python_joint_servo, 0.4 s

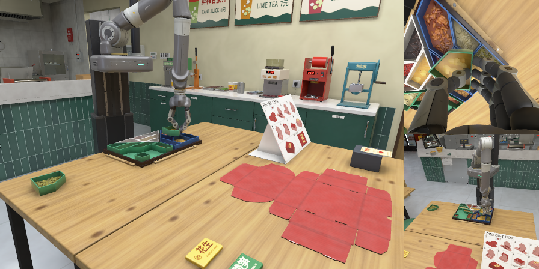R joints -45 53 -1 130 -18 -3 7, 314 244 94, 0 0 -100, 54 84 0, 0, tips 0 -13 175, 30 9 178, 0 9 177, -30 8 178. Torso joints 976. Base. Camera 1491 -424 448, -79 55 -28, 56 83 2
arm.servo_j([-0.785, 0.919, -0.020, 2.270, -0.318, -0.056, 0.120])
arm.gripper.move(0.000)
arm.move_thumb(0.000, -0.013, 0.175)
arm.move_index(0.030, 0.009, 0.178)
arm.move_middle(0.000, 0.009, 0.177)
arm.move_ring(-0.030, 0.008, 0.178)
torso.move(0.976)
base.move(0.000, 0.000, 0.000)

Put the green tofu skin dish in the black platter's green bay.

arm.servo_j([-0.489, 0.917, -0.021, 2.354, -0.107, -0.146, 0.332])
arm.move_thumb(0.000, 0.002, 0.168)
arm.move_index(0.030, 0.001, 0.175)
arm.move_middle(0.000, 0.001, 0.175)
arm.move_ring(-0.030, 0.000, 0.174)
